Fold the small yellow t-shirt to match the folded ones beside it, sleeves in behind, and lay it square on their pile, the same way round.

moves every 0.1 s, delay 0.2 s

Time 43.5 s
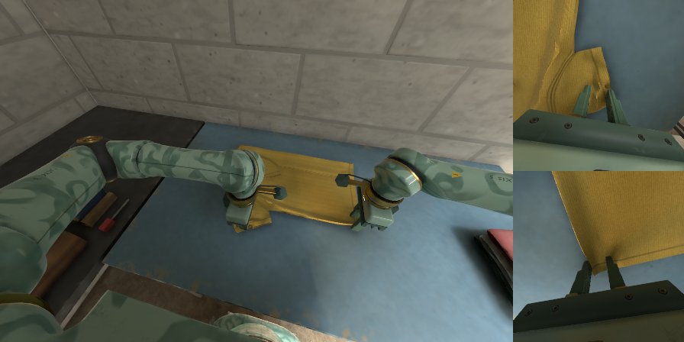C549 R570621303500600501525499597027e623545257 L494620304500600500476500403028e421565312

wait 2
L500503500
hold
L500503500501500500503
R500503499499500500490 L500502500501500500494
R500503499499500500490 L500502500500500500500
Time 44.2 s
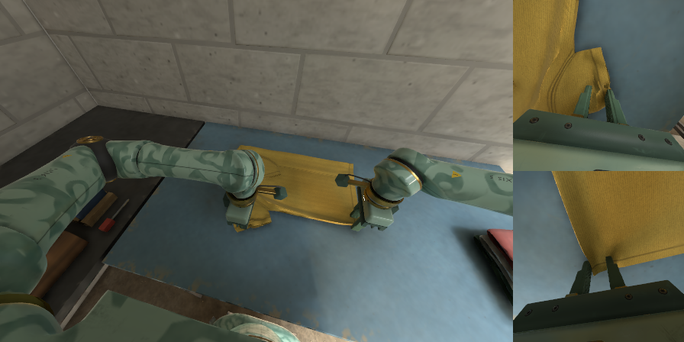C549 R570621303500600501525499597027e623545258 L494620304500600500476500403027e421565312

R500503498
L500503500
R500503498499500500495 L500503500500500500492
hold
hold
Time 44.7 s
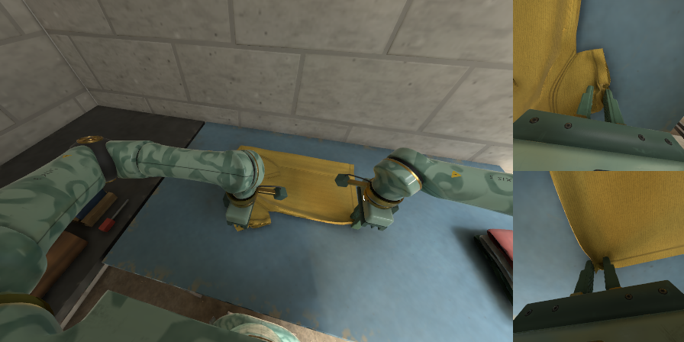C549 R570621303500600501525499597013e623545258 L494620304500600500476500403012e421565312

hold
R500504499499500500494 L500502500500500500496
hold
R500503498
L500503500
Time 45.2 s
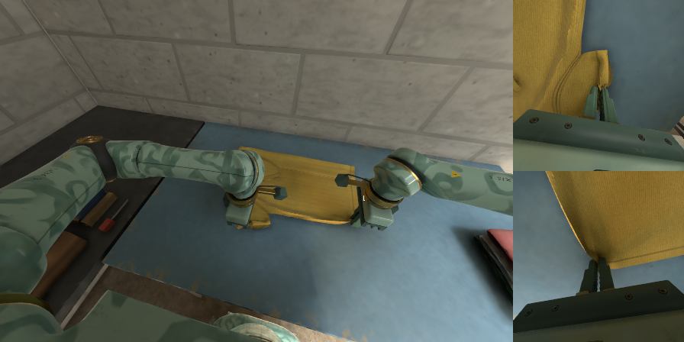C549 R570621304501600501525499597006e623545258 L494620304500600500476500403007e421566312

L499503500500500500495
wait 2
L500502500
hold
L500503500
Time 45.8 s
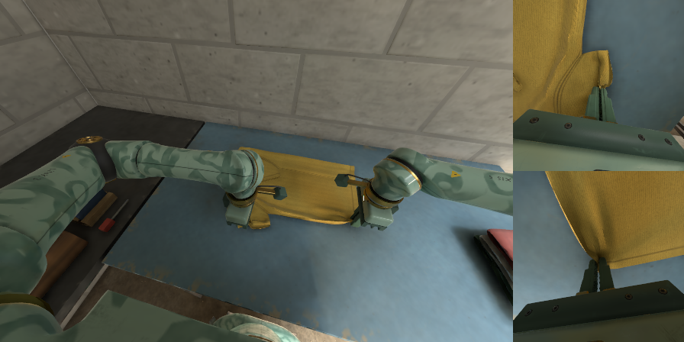C549 R570621303501600501525499597006e623545258 L494620304500600500476500403002e421566312

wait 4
L499502500
hold
L500503500
hold
R500502499
R500503499
R500503499499500500495
hold
hold
L500502500
hold
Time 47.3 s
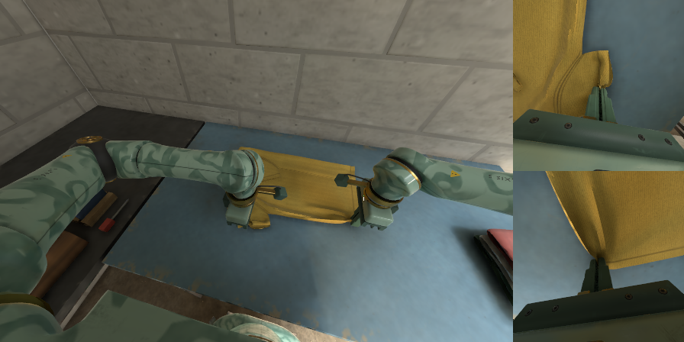C549 R570621303501600500525499597003e622545258 L494620304500600500476500403002e421566312

hold
L500503500
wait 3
R500501499 L500499500
R500499499 L500494501
R500497499 L500491501
R500496500 L500489501
R501495500500499501500 L500489502
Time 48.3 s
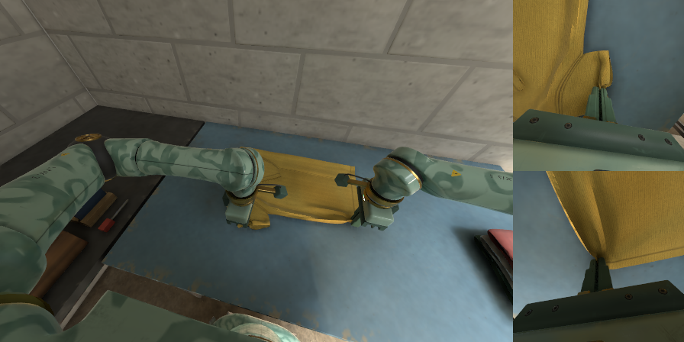C549 R570620303501600500525500597003e622545257 L494618304500600500476500403002e421564312

R501494501 L500489503
R500494501 L501488504
R500494501 L501488505
R500494501 L501488506
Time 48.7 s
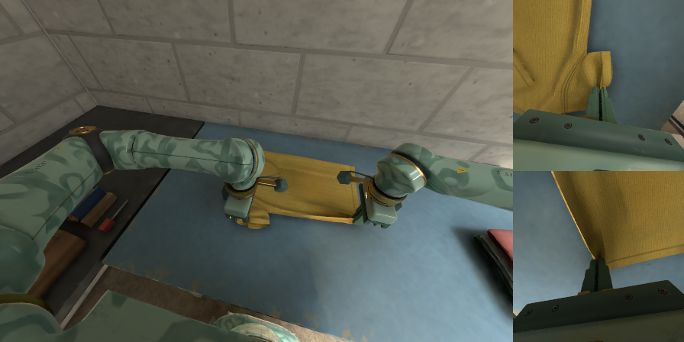C549 R571618304500600500524500597003e623544257 L494613306500600500476500403002e421560314

R501494502 L501489506
R501494503 L501489507
R501494502499500500500 L502489508
R501494502498500500500 L502489508
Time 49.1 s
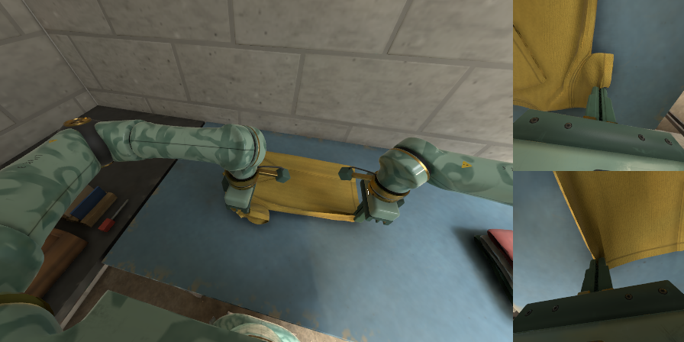C549 R571615305500600500524500597003e623542257 L494608309500600500476500403002e422556315

R500493503497500501500 L502488509499500501500
R500493504496499501500 L502488511498500501500
R501492505495499501500 L503488514497500501500
R502492506494500501500 L504488516497500501500
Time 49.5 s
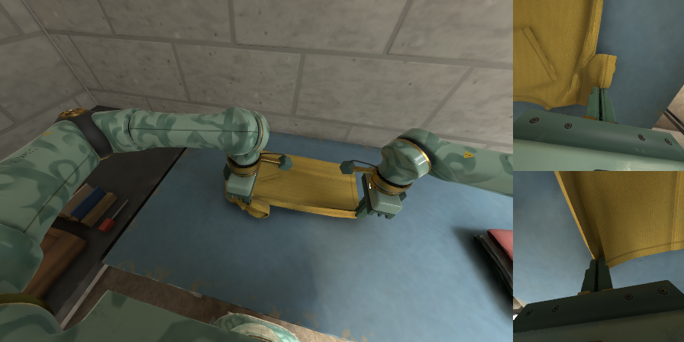C549 R571613306499600496523505597003e622540259 L495603313499600498476498403002e423552316

R502492507494500502500 L505488518497500501500
R502493509494500502500 L505490520497500500500e509496503
R502494509494500501500 L505491521497500500500e509499502
R502495509494500501500 L505494521497500501500
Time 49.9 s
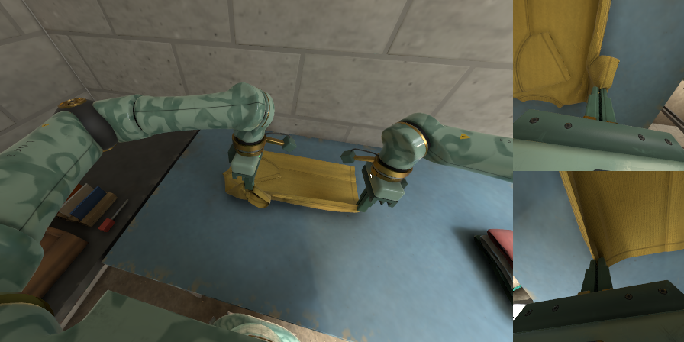C549 R572609310496599487523514596003e619539262 L497598321498600493476493403002e426548317

R502496510494500502500 L505496521497500501500
R502499510494500502500 L505499521497500501500
R502500510494500502500 L505502522496500501500
R502500511493500502500 L506505523496500501500
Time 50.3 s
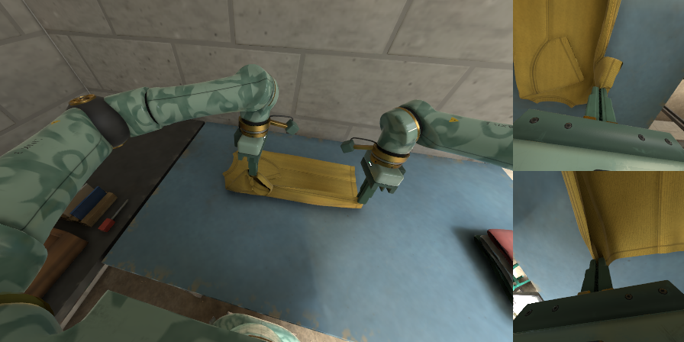C549 R573608314494597477523524594003e614538267 L500596331497599487476487404002e432548318

R502500512493500502500 L506507523496500501500
R503502512493500501500 L506509523497500501500
R503502511493500501500 L505510522497500501500
R502502508493500502500 L505510520497500501500
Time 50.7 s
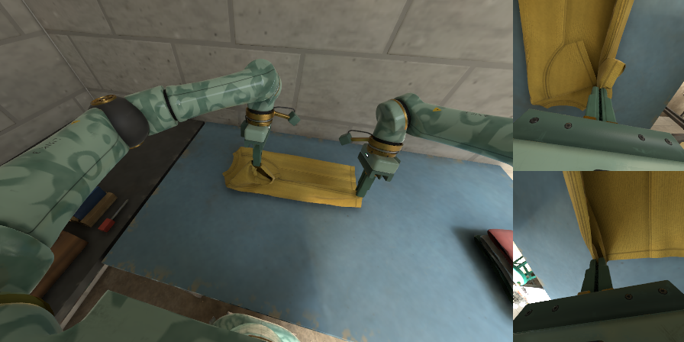C549 R575608320491594467522534591003e607538273 L503599341495598480476479405002e441549319

R501502505494500502500 L504509517497500501500
R501502503494500501500 L504510515497500501500
R500503502494500501500 L504510513497500501500
R500505501495500501500 L503511512497500501500
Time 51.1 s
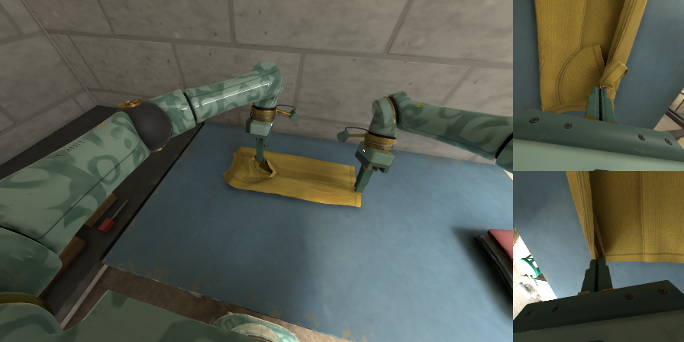C549 R575609322489590457521544587003e600540279 L505604349493596474477473407002e452550318

R500506500495500501500 L503511511498500501500
R500507500495499501500 L503511509498500500500
R499506500495500501500 L501511506498500501500
R499505499496500501500 L500509503498500501500
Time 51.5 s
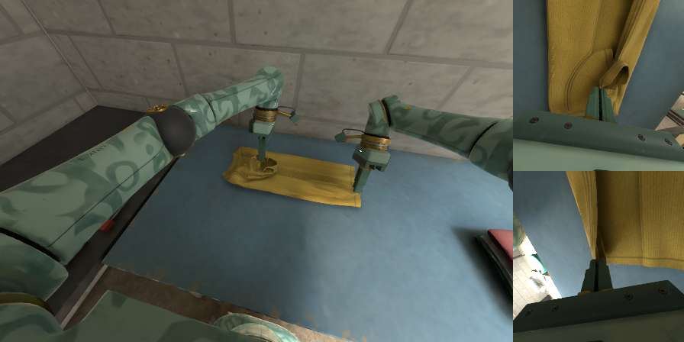C549 R576612323488586450520551583003e593543282 L506608354493595469477468408002e464551315

R499505498 L501507501
R499504497 L501506499
R499503497 L500506499
R499503496 L499505499
